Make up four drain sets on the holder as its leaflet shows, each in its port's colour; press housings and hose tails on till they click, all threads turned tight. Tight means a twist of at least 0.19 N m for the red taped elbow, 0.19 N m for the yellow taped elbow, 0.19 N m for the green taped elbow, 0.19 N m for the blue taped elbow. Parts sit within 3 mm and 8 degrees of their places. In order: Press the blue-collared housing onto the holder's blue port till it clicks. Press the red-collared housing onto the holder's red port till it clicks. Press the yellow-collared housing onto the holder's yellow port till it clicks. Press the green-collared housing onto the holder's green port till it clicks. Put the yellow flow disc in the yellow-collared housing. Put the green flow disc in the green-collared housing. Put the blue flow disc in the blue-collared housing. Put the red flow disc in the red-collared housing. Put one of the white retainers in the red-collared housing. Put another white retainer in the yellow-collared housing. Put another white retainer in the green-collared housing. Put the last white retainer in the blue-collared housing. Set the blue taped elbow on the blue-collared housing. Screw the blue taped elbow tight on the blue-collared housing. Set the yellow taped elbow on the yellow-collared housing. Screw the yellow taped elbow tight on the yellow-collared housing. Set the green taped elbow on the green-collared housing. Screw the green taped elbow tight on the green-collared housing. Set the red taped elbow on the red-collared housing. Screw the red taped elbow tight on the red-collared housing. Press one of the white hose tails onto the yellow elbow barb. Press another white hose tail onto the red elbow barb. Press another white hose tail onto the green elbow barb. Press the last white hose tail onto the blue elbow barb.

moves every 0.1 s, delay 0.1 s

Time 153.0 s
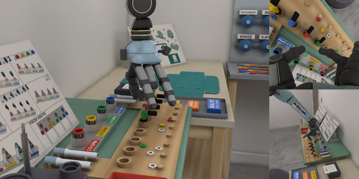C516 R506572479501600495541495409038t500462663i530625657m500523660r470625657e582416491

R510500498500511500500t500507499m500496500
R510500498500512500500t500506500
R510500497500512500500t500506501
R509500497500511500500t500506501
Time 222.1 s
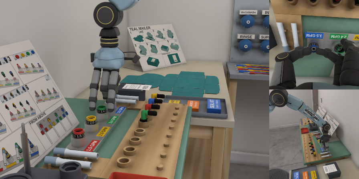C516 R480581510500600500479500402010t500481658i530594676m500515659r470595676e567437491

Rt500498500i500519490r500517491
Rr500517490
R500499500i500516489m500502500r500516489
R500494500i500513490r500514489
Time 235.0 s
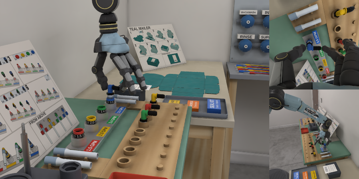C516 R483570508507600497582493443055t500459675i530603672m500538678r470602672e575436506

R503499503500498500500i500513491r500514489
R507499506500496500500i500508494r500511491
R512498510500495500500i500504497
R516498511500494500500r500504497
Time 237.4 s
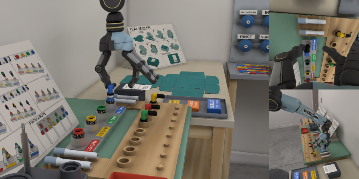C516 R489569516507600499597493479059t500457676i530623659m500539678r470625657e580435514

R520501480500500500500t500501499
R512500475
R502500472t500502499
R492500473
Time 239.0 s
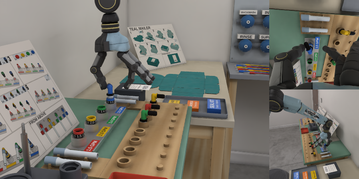C516 R485570515507600499597493479059t500457676i530623659m500539678r470625657e578437513

R527500492
R523500484t500502499
R516500477
R508500473
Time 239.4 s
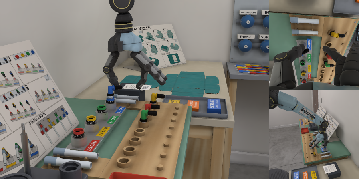C516 R495570513506600499597494479059t500457676i530623659m500539678r470625657e584430514

R496500472
R487500474t500501500
R479500481
R474501489
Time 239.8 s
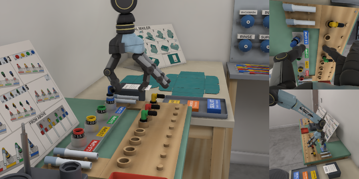C516 R495570503506600499597494478057t500459675i530623659m500539678r470625657e582428509

R472501501
R474501509
R480500519t500498500
R486500524t500498501
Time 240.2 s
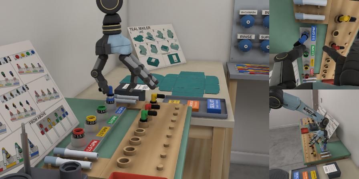C516 R485570501507600499597493478056t500460675i530623659m500539678r470625657e576435507

R496500528
R505500528t500498501
R516500523
R523500517t500499500
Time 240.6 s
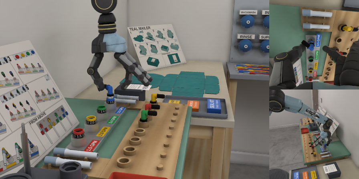C516 R482570511507600499597493479058t500458676i530623659m500539678r470625657e576439511

R527500507
R528500499
R523500491t500501499
R517500488t500502499
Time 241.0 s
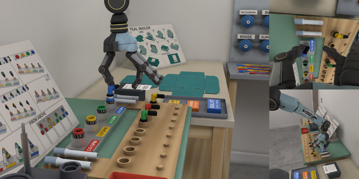C516 R492570516506600499597494479060t500456676i530623659m500539678r470625657e582433514

R511500487
R507500488t500503499
R504500488t500505499
R503500488t500507499
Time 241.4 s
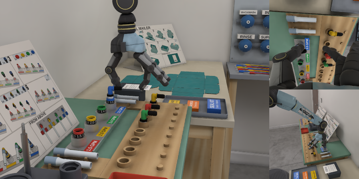C516 R497570512506600500597494478062t500454676i530623659m500539678r470625657e584429513

R502500489t500509499
R501500489t500510499
R500501490t500511499
R500501491t500512499
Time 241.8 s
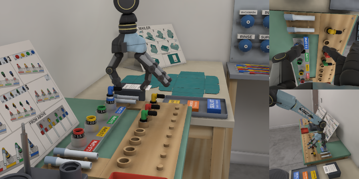C516 R498570510506600500597494476063t500453676i530623659m500539678r470625657e584428512

Rt500512499
Rt500513499
R501500493t500513499
R500500497
R499500502t500511499
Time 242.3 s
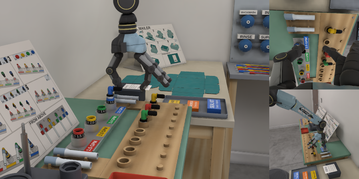C516 R498570510506600500597494476059t500457676i530623659m500539678r470625657e584428512

R498500505
R497499506
R498492504t500502499
R502485503t500495500
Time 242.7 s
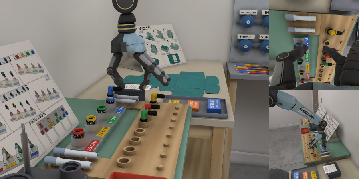C516 R497570511506600499597494478049t500467675i530623659m500539678r470625657e584429513

R517486505t500492500
R533492509t500492501e526484514
R546499511e531483518
R548502511
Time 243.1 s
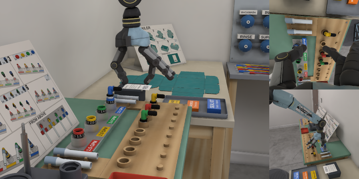C516 R503565514506600499597494479054t500462675i530623659m500539678r470625657e590424515

R541508507
R530514505
R516515504
R506511502
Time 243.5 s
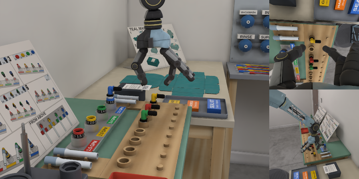C516 R520568517506600499597494479057t500459676i530623659m500539678r470625657e599419519

R502505500
hold
R500500500
hold
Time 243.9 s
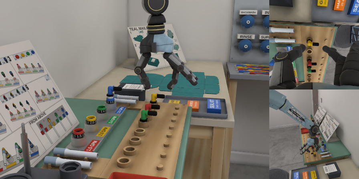C516 R521571518506600499597494479057t500459676i530623659m500539678r470625657e599420520

hold
hold
R500503500500501500500
R499507499500503500500
R499512499500504500500
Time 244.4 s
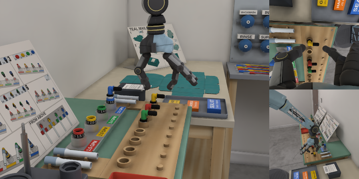C516 R521572518506600499597494478057t500459676i530623659m500539678r470625657e599420520

R499514499500504500500
R500514500
R500513500
R500510500
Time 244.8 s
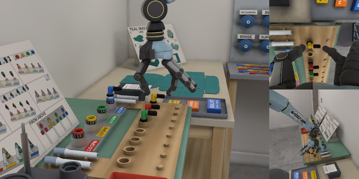C516 R521577518506600499596493473057t500459676i530623659m500539678r470625657e596423520

R500507500
R500503500500500500500
hold
hold
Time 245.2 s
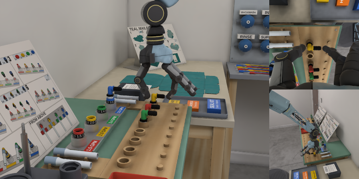C516 R521580518507600498596493473057t500459676i530623659m500539678r470625657e594425521

Rt500502500i500502498m500499500
Rt500505500m500495500
hold
Rt500505500m500495500
Rt500505500m500495500
Rt500505500m500495500
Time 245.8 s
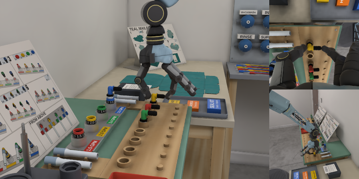C516 R521580518507600499596493473048t500463676i530622659m500535678r470625657e594425521

Rt500502500m500498500
Rt500505499i500500499m500491498r500496504
Rt500510497i500496503m500484495r500493506
Rt500511497i500493506m500482495r500493506
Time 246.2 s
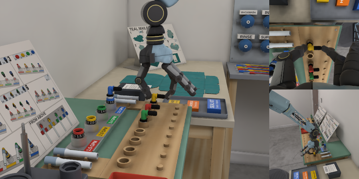C516 R521580518507600499596493473045t500465676i530622660m500534678r470624657e594425521

R500498500t500513496i500493505m500482495r500492506
R500492500i500495504r500492506
R500484500i500496503r500492506
R500475500t500512497i500494504r500492505
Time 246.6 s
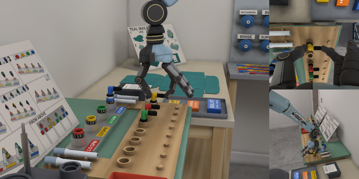C516 R521579518507600499596493473043t500466676i530612668m500532678r470615665e595424521

R499470497i500497502r500492505
R488470486r500492505
R476476473500499500500i500499501r500492505
R467486463
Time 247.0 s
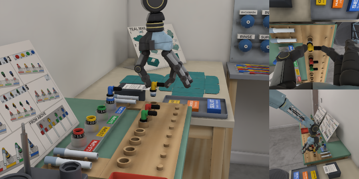C516 R520568516506600499596494473043t500466676i530607671m500532678r470605671e599418518

R464494459500498499500
R463499458i500501499r500499500
R462500457500499500500
R462501458500499501500
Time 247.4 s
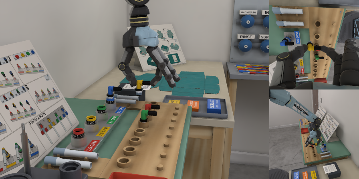C516 R505564500507600499597493475043t500466676i530606671m500532678r470599675e589421510

R462500458500498501500i500497502r500498501
R463500458
R463500458500499500500i500496502r500497501
R464500459500499500500i500499500
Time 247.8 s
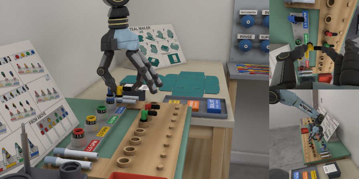C516 R490564483507600499597493477042t500466676i530605672m500532678r470598675e578427501

R466501462
R472502468500499501500i500497501r500498501
R479504475i500495502
R486504485
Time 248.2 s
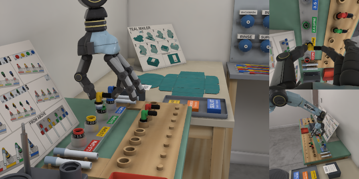C516 R477565467508600499597492478043t500466676i530603672m500532678r470596676e568436492

R492504492i500495502
R497502498i500495502
hold
hold
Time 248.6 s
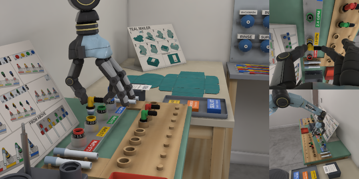C516 R473566463507600499597493479043t500466676i530597675m500532678r470594677e565439489

R500500500
hold
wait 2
R501503500501499500500
R501506499501499499500
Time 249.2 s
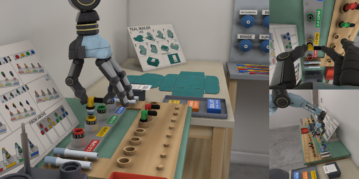C516 R473566463507600499597493479043t500466676i530595676m500532678r470594677e565439489

R500508499
R499508499
R500506500
R501504499
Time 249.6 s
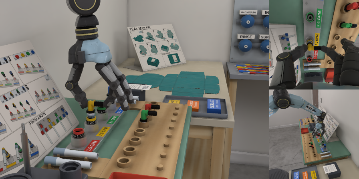C516 R473570463508600500598492479042t500466676i530595676m500532678r470594677e564441488

hold
hold
R500502499500502500500
R500502499500504500500
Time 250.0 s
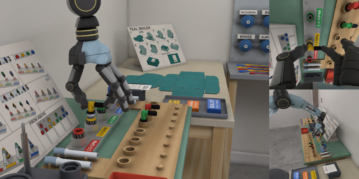C516 R473570463508600500598493479042t500466676i530595676m500532677r470594677e564441488

R500501499500508500500
R500501498500510500500
R499502498500513500500
R499501498500515500500
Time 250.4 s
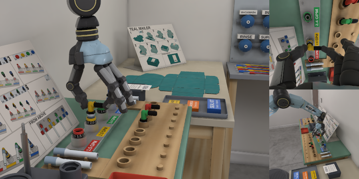C516 R473570462507600499594493466042t500467676i530595676m500532677r470594677e564440487

R499501498500516500500
R499501498500515500500
R499500499500512500500
R500500499500508500500
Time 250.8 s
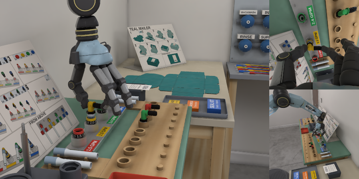C516 R472570461507600498586493449043t500467676i530595676m500532677r470594677e563440486

R500500499500504500500
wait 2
Rt500509498m500486497
Rt500503499m500495499
Rt500499500m500501500
hold
Rt500499500m500501500
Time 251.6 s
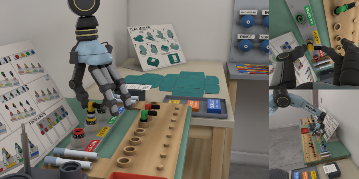C516 R472570461507600497583493445045t500465676i530595676m500534678r470594677e564439485

hold
Rt500497500m500503500
Rt500493500i500510495m500506500r500510495
Rt500493500i500517491m500505500r500517491
Rt500496500i500517491m500502500r500517490
Ri500516489r500516489
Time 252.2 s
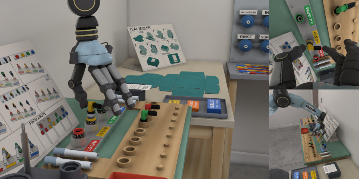C516 R472570461507600497583493445057t500459676i530606670m500539678r470606671e563439485

R503499504500499500500i500514490r500514489
R507499507500497500500i500511491r500512491
R512498510500495500500
R516498511500493500500i500502498
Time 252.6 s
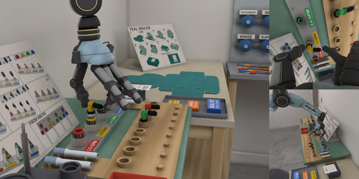C516 R475570463507600498585493448057t500458676i530621660m500539678r470624658e565438487

R522498508500493500500i500505496
R526498502500492500500i500505496
R525498492500491500500
R520499483499491500500
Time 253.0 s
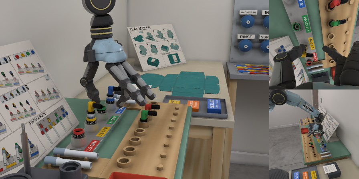C516 R483569465507600498590493456057t500458676i530625657m500539678r470624657e569433489

R509500477499491500500
R500500475500492500500
R490501477500491500500
R482501482500491500500
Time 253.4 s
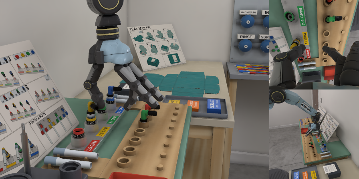C516 R485569455506600499595494469057t500459676i530623658m500539678r470624657e569431486

R475501493499492500500
R473500500499493500500r500500499
R474501510
R478501517r500501499
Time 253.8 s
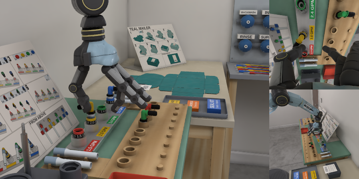C516 R476569453507600499597493479057t500459676i530623658m500539678r470623659e565437485

R486501524r500503497
R494500528500500501500r500503497
R505499528r500505496
R514499524r500503497
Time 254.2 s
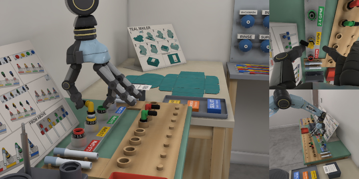C516 R471569463507600498598493479057t500459676i530623658m500539678r470620661e563442488

R522500517
R526500509r500504496
R528500499r500503497
R526500490
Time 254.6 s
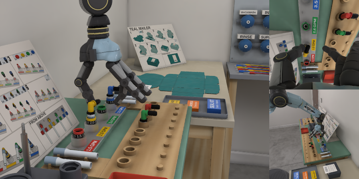C516 R480569469506600499598494479058t500458676i530623658m500539678r470620661e568436494

R520500481
R513500475r500503497
R503500472
R493500472t500501500r500503497
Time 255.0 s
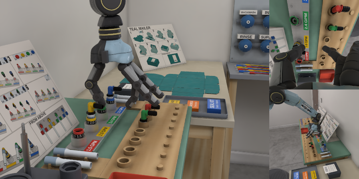C516 R487569462506600499598494479058t500458676i530623658m500539678r470619662e571430492

R483501477r500503497
R477501484r500503497
R473500494r500503497
R473500503r500504496
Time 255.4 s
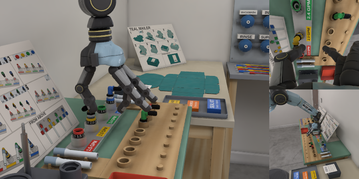C516 R481570453506600499598493479056t500459676i530623658m500539678r470616664e567434486

R476500514
R481501522r500506495
R490500527t500499501
R500500528
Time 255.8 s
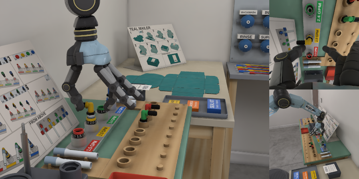C516 R471570459507600498598493479056t500459676i530623658m500539678r470616664e563441486

R511500525r500505496
R519500521r500505496
R524500513r500505496
R528500504r500504496
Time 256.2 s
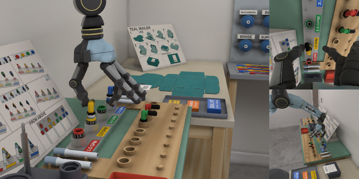C516 R476570469506600498598494479058t500457677i530623658m500539678r470621660e566439492

R527499493t500501499r500503497
R524500484t500502499
R516500477
R507500473
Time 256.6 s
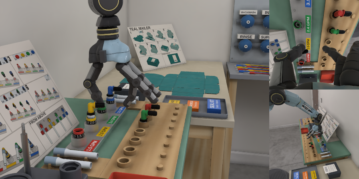C516 R486570465506600499598494479058t500458676i530623658m500539678r470624657e571432493

R496500472
R488500474
R480501481
R474500489
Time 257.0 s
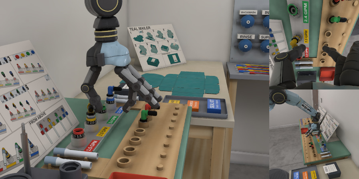C516 R484570455506600499598494479056t500460676i530623658m500539678r470624657e569432488

R472501500
R473501509
R480501519t500499500
R486500524
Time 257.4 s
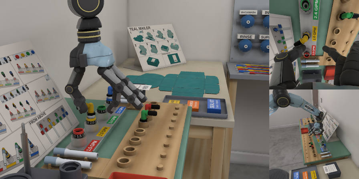C516 R474570455507600498598493479056t500460676i530623658m500539678r470624657e564439485

R497500528t500498500
R505500528
R515500523
R522499517e514486516
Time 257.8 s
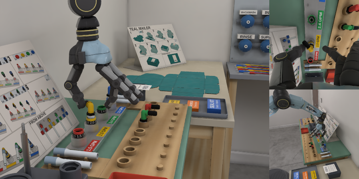C516 R474570467506600498598494479058t500458676i530623658m500539678r470624657e565440491

R527499507
R528500499
R524500491
R518500488t500501500
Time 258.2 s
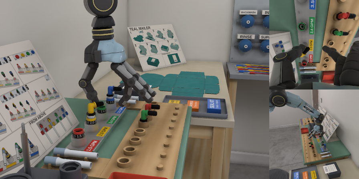C516 R483570468506600499598494479058t500457676i530623658m500539678r470624657e570435494

R511500488
R507501488t500503500
R504501488t500505500
R503501488t500507499
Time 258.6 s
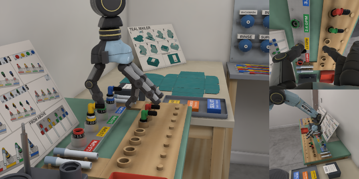C516 R487570465505600499597494478062t500454676i530623658m500539678r470624657e572431493

R502501488t500508499
R502501488t500509499
R501501489t500510499
Rt500511499
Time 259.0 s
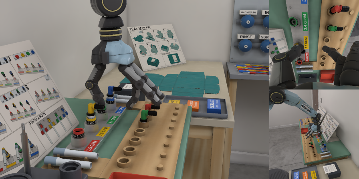C516 R488570464506600499597494477062t500453676i530623658m500539678r470624657e571430492

Rt500512499
Rt500513499
R501501492
R500501496t500513498
R499500501t500513498
R498500504
